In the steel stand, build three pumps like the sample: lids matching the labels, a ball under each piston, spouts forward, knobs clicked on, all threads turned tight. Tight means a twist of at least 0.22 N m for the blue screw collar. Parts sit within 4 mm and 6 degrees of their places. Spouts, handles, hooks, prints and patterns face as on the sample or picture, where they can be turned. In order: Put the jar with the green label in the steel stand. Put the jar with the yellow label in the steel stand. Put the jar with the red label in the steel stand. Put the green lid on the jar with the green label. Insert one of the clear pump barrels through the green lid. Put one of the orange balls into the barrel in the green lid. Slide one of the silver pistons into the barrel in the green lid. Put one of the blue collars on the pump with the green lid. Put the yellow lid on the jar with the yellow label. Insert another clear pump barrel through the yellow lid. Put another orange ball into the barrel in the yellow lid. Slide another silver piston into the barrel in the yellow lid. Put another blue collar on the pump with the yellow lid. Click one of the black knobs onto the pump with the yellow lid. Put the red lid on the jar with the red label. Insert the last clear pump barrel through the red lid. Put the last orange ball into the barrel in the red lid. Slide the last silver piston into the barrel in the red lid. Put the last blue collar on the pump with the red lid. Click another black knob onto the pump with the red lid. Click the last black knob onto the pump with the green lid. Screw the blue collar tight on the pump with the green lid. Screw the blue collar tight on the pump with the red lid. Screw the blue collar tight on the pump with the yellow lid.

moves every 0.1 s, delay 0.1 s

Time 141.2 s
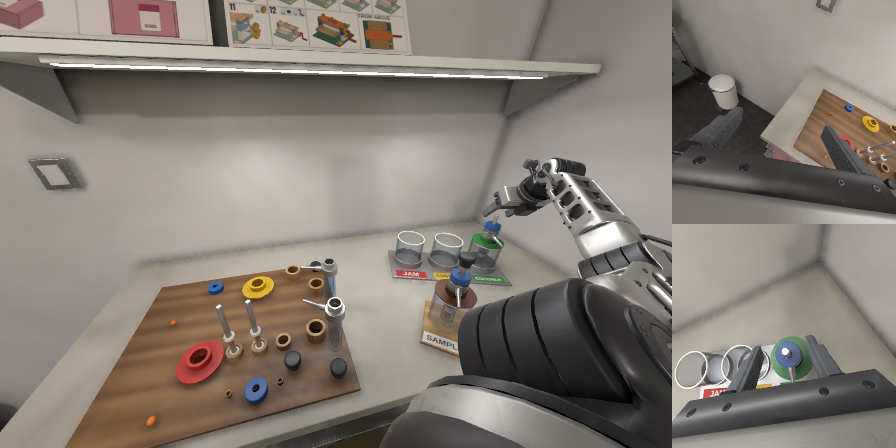C528 R626580406502577564600500497059e600557305 L383557252450554568581500559110e403533143 E452529

R464479513498500500500
R454489517498500500500
R449496518498500500500e492494514
R447501517498500500500e491494515
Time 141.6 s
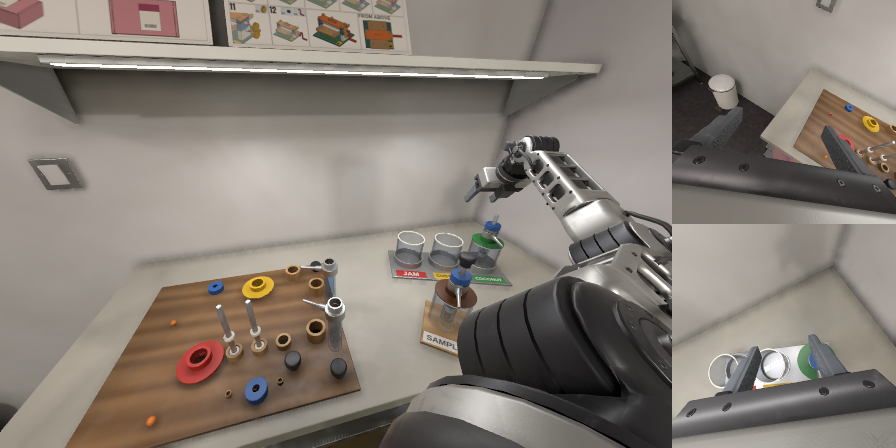C529 R610572412502579562600500497066e599552310 L383557252450554568581500559110e403533143 E452529

R446503517498500500500e490492514
R446506515498500500500e489490516
R446507514498500501500e487489518
R447508513498500501500
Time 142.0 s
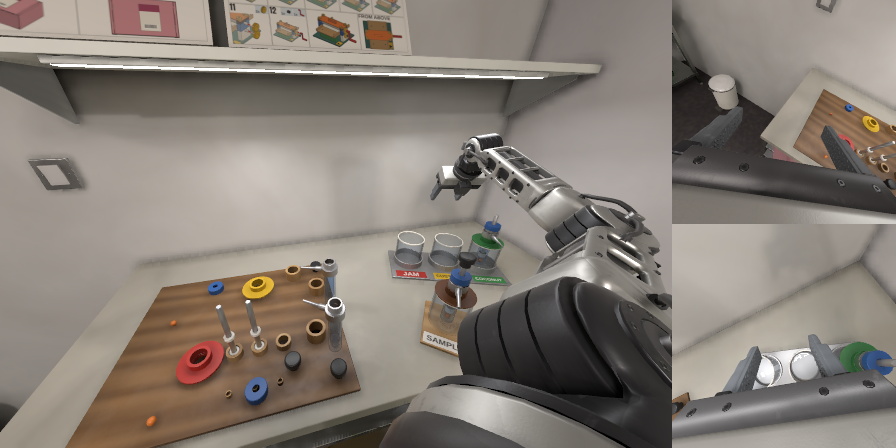C529 R589574418502580560600499497066e594549316 L383557252450554568581500559110e403533143 E452529

R446508511497499500500
R445509509497499500500
R445510507498500500500
R446510505498500501500
